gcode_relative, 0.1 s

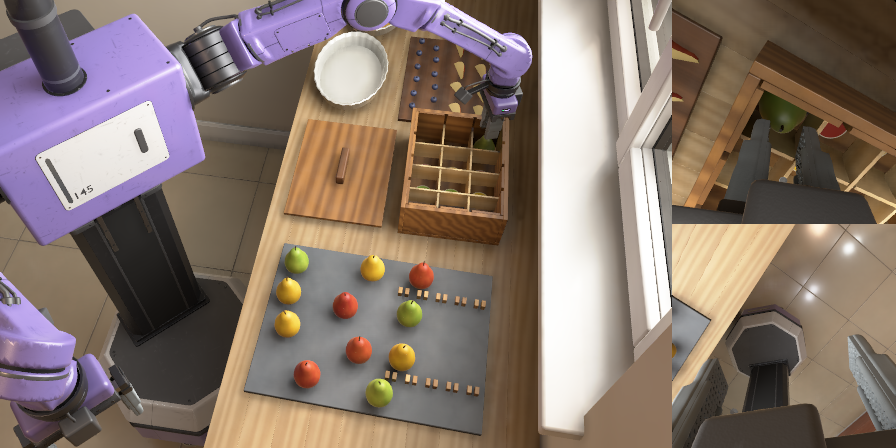R 553 -206 400, 0 0 -100, 0 -100 0, 94. L 329 743 104, 0 0 -100, 89 -46 0, 23. Base. Camera 929 -111 1205, -45 33 -83, 60 80 -1

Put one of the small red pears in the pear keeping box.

T2 G91 G1 X5.0 Y-17.2 Z10.7 A0.0 B-0.1 C-1.1 S22.5
